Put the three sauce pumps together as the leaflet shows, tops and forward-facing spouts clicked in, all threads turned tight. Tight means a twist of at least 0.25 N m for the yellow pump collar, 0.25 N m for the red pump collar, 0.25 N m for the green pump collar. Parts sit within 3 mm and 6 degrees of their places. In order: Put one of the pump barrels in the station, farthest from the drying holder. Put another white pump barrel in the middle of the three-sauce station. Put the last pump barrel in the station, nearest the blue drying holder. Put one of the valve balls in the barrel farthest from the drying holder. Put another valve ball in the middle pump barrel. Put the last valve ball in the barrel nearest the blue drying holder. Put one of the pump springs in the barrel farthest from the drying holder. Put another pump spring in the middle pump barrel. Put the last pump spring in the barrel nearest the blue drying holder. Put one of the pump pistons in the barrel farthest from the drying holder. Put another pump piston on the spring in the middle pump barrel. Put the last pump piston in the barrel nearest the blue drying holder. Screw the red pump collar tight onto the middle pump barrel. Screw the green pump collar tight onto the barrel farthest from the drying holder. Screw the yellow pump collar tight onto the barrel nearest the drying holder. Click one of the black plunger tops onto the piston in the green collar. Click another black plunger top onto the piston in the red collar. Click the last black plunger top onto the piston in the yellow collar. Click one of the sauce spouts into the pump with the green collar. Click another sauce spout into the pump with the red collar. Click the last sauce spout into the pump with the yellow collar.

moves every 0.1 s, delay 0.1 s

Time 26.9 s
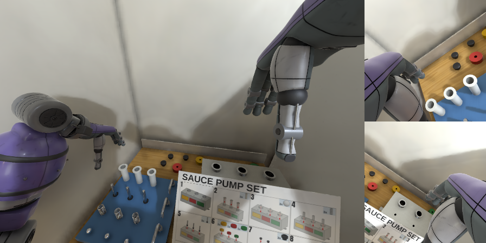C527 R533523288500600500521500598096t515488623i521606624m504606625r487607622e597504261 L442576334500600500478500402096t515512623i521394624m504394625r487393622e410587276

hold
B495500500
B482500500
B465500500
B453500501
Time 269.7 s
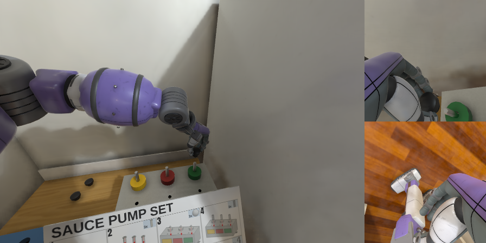C527 R548718186474550582475579444029t515525624i521569625m504569626r488570622e565599161 L517577337491599511424500436028t515476624i524433626m506433625r490457555e430515301

L500518500
L500513500
L500508500
L500504500
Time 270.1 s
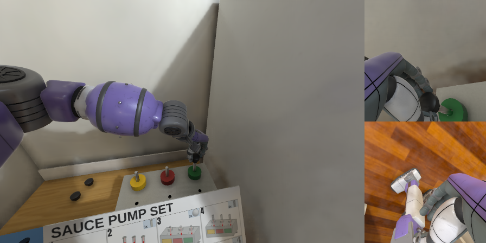C527 R548718186474551582475579444029t515525624i521569625m504569626r488570622e565599161 L517584337492599511424501436028t515476624i524433626m506433625r490457555e430519303

hold
hold
hold
L500501500
L500502500
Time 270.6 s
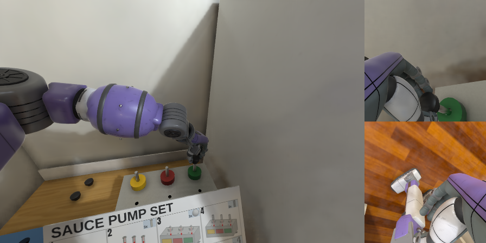C527 R548718186474551582475579444029t515525624i521569625m504569626r488570622e565599161 L517585337492599511423501436028t515476624i524433626m506433625r490457555e430519303

L500503501500499500500
L500504501
L500504500
L500504500
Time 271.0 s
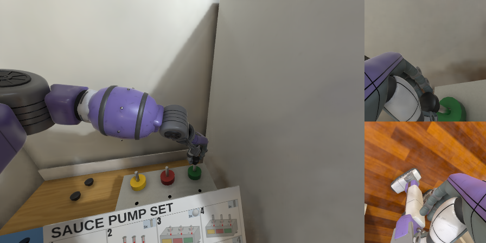C527 R548718186474551582475579444029t515525624i521569625m504569626r488570622e565599161 L517587337492599511424501435028t515476624i524433626m506433625r490457555e430520303

L500503500
L500502500
hold
hold
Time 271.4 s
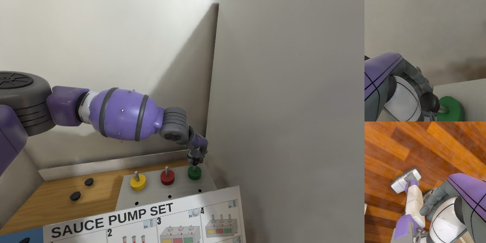C527 R548718186474551582475579444029t515525624i521569625m504569626r488570622e565599161 L517588337492599511424501435028t515476624i524433626m506433625r490457555e431521303

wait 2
L500501500i498513496m500510497
L500503500
L500504500
L500505500
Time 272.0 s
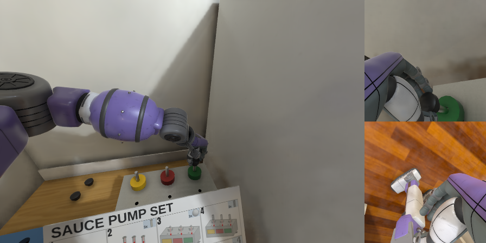C527 R548718186474551582475579444029t515525624i521569625m504569626r488570622e565599161 L517588337492599511424501435028t515476624i523433626m506433625r490457555e431521303

L500505500
L500507500
L500508500
L499510500
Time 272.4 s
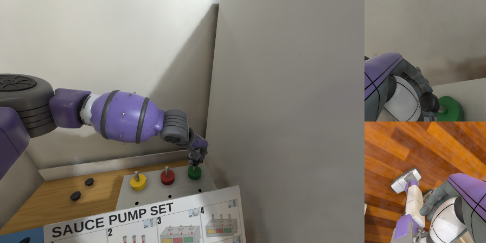C527 R548718186474550582475579444029t515525624i521569625m504569626r488570622e565599162 L518589338492599512424502435028t514476624i523434625m506433625r490457555e431522304

L499510500
hold
hold
L498505500t502483496i499508498m500507498
L498502500t501495499i500502499m500502499
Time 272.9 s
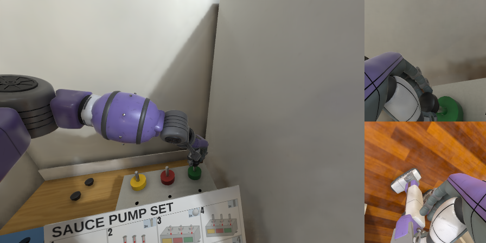C527 R548718186474550582475579444029t515525624i521569625m504569626r488570622e565599162 L518589338492599512424502435028t514476624i523434625m506433625r490457555e431522304

L499501500t500501500i500499500m500499500e501495499
L500500500t500501500i500499500m500499500e500495499
L500495500t500502500i500498500m500498500
L498489500t500502500i500498500m500498500
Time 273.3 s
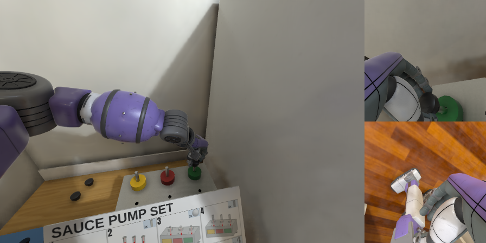C527 R548718186474550582475579444029t515525624i521569625m504569626r488570622e565599162 L517589337492599511424501435032t514479624i524432625m506431625r490457555e431521304

L492482501t500506500i500493500m500493500r500501502
L484480502t501506500i500491500m500492500r500501505
L469486503499498499500t501504500r500501506
L456495505499497499500r500501505e462502482
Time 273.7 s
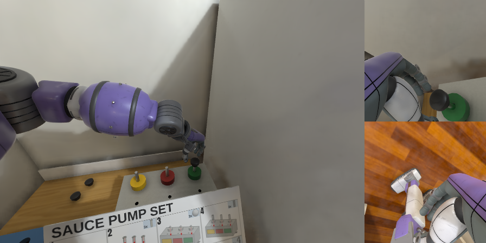C527 R548718186474550582475579444029t515525624i521569625m504569626r488570622e565599162 L513582338492599511424501435045t514484624i524424625m506424625r490458559e427518302

L447505505498497499500r500501505e457507478
L444509506498497499500r500501504e456511475
L443511506498496499500r500501503e458514473
L445512505499497499500
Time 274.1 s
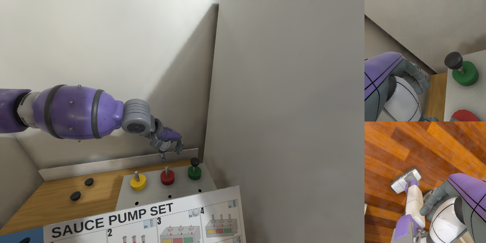C527 R548718186474550582475579444029t515525624i521569625m504569626r488570622e565599161 L491584341493599509427501431048t514485624i524422625m506422625r490460565e410521293

L445513505499497499500
L444513506498496499500
L444512506498496500500
L444512506498497500500e477514471
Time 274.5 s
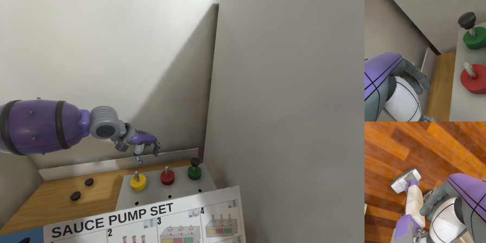C527 R548718186474551582475579444029t515525624i521569625m504569626r488570622e565599161 L468589343495600506431501428048t515485624i524422625m506422625r490460566e395528281

L445511506499497499500e481512472
L444512506499497499500e483512473
L445512505499497499500e487512477
L444512506499496499500
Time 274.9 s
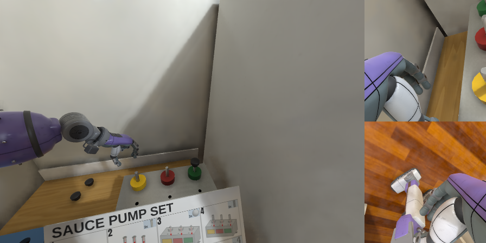C527 R548718186474550582475579444029t515525624i521569625m504569626r488570622e565599162 L445594346496600505434501425048t515485624i524422625m506422625r490460566e386534270

L444512506499496499500
L445512505498497499500
L444513506498497499500
L444514506499497499500
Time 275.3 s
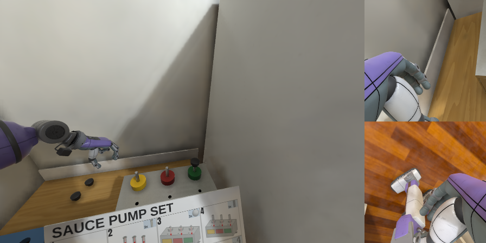C527 R548718186474550582475579444029t515525624i521569625m504569626r488570622e565599162 L422599349498600502438500422048t515485624i524422625m506422625r490460566e382539262

L447517506499497500500
L448521505499497500500
L455527504499497499500
L465529504
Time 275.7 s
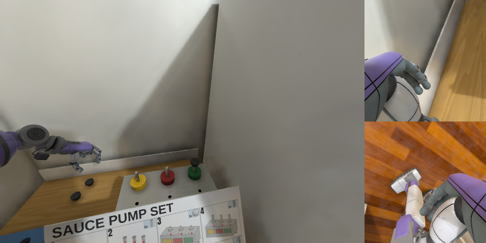C527 R548718186474551582475579444029t515525624i521569625m504569626r488570622e565599162 L400607351500600500441500419048t515485624i524422625m506422625r490460566e382540262

L477529503500498500500
L487526502
L494520500
L499512500
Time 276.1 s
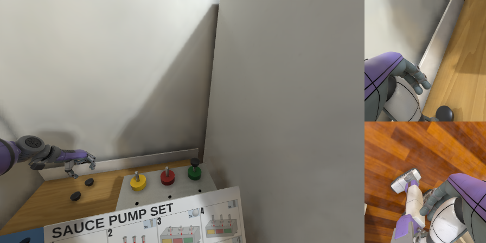C527 R548718186474551582475579444029t515525624i521569625m504569626r488570622e565599162 L391619352500600500443500418048t515485624i524422625m506422625r490460566e384543267

L500506500
hold
hold
L500504500
L499510500
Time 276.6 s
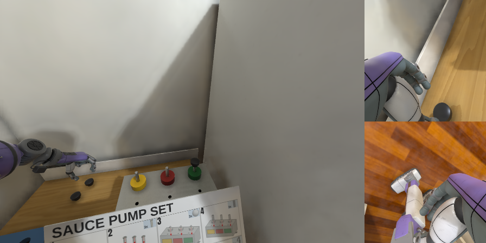C527 R548718186474551582475579444029t515525624i521569625m504569626r488570622e565599162 L391621352500600500443500418048t515485624i524422625m506422625r490460566e385544268

L499518501
L499523501
L500524500
L500521500
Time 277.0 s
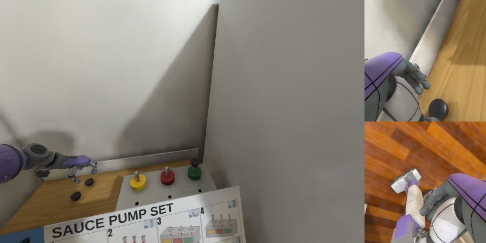C527 R548718186474551582475579444029t515525624i521569625m504569626r488570622e565599162 L391628353500600500443500418048t515485624i524422625m506422625r490460566e386546270

L500515500e503510503
L500510500e501510499
Le500505499
hold
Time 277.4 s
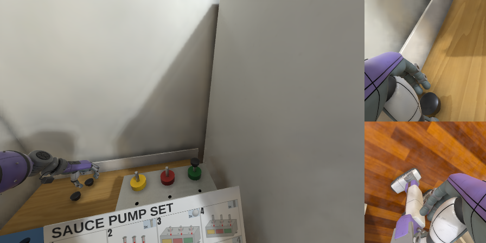C527 R548718186474551582475579444029t515525624i521569625m504569626r488570622e565599162 L391634353500600500443500418048t515485624i524422625m506422625r490460566e388550272

hold
hold
Lt500497500i500503500m500503500
Lt500495500i500505500m500505500
hold
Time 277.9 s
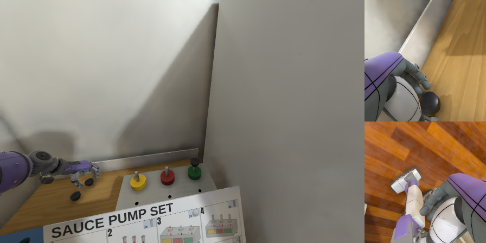C527 R548718186474551582475579444029t515525624i521569625m504569626r488570622e565599161 L391634353500600500443500418045t515484624i524423625m506424625r490460566e388550272

Lt500496500i500505500m501505500
Lt500496500i500505500m501505500
Li500505500m500505500
Lt500496500i500505500m500505500
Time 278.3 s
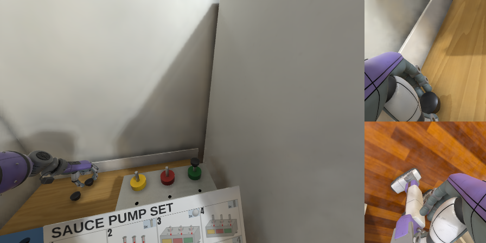C527 R548718186474551582475579444029t515525624i521569625m504569626r488570622e565599161 L391634353500600500443500418033t515478624i524430625m507430625r490460566e388550272

Lt500501500i500505500m500505500
Lt501496499i500501499m500502499
Lt501487498i499504499m500505498r500499498
Lt502477495i499507498m499507497r500500497
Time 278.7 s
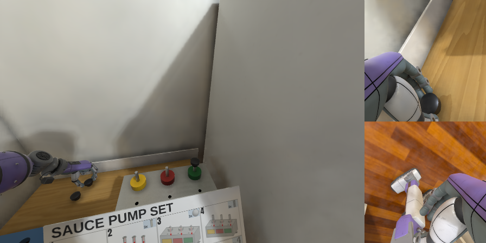C527 R548718186474551582475579444029t515525624i521569625m504569626r488570622e565599161 L391634353500600500443500418031t515479624i524433625m507433625r490460566e388550272

Lt502476493i499510497m499510496
Li499513497m499512496r500500497
L500495500t502478494r500500497
L501488500
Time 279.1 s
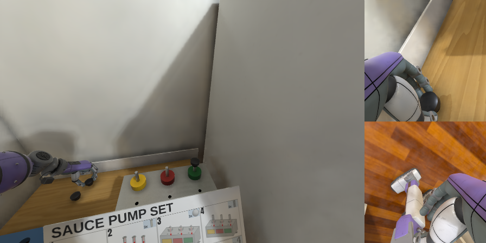C527 R548718186474551582475579444029t515525624i521569625m504569626r488570622e565599161 L391634353500600500443500418028t515475624i525432625m506433625r490460562e388550272

L504475499r500500497
L509465498
L518458497
L528457495r500499498
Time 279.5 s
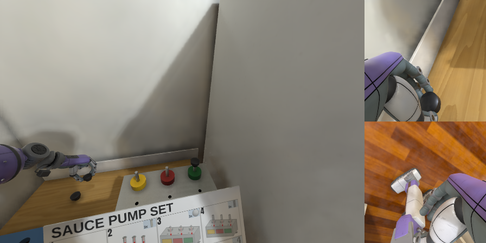C527 R548718186474550582475579444029t515525624i521569625m504569626r488570622e565599161 L393623352500600500443500418027t515476624i525433626m505434625r490460559e385546268

L538458493
L544464492
L548469491i497512496r500499499
L550472491
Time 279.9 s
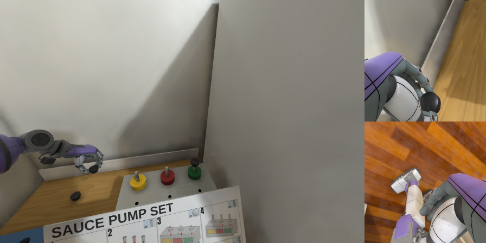C527 R548718186474551582475579444029t515525624i521569625m504569626r488570622e565599162 L409607349500600501443500418027t515476624i525433626m505434625r490459557e381542260

L551476491
L553478490
L553479490
L553479490e505494514
